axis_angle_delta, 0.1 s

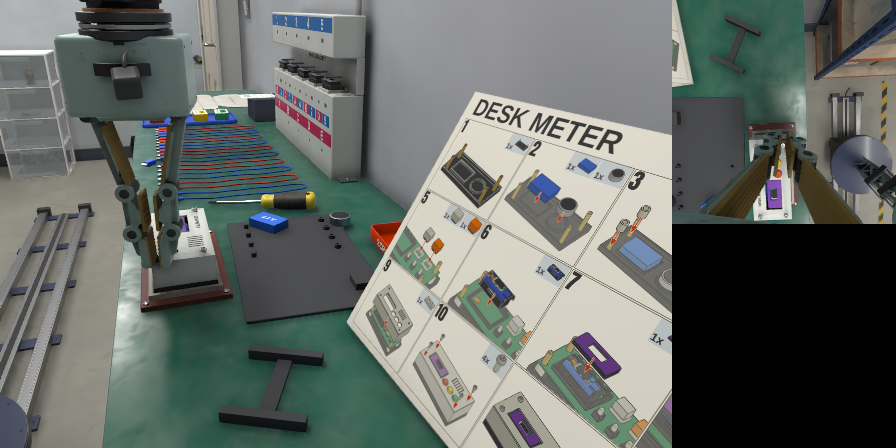R 747 174 79, 0 0 -100, -77 -64 0, 8. Base. Camera 1214 -178 346, -48 79 -40, 85 52 1

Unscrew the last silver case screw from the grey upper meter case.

position: 0.2 0.3 0.0; rotation: 0.00 0.00 1.00 17.3; gripper: 1.5
base: 0.0 0.0 0.0
